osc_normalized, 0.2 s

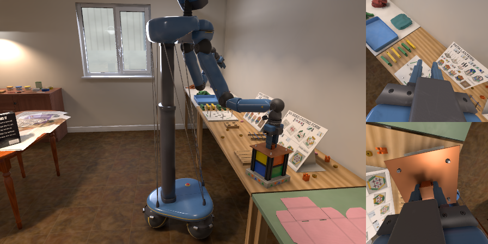R 353 -663 999, 0 0 -100, -97 -25 0, 32. L 481 448 1315, 66 38 -65, 50 -87 0, 26. Base. Camera -366 -1728 1523, 20 93 -31, 98 -21 1

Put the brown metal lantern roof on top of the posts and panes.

[-0.006, -0.001, -0.019, 0.000, 0.000, 0.000, 0.66, 0.000, 0.000, 0.000, 0.000, 0.000, 0.000, 0.45, 0.000, 0.000, 0.000]
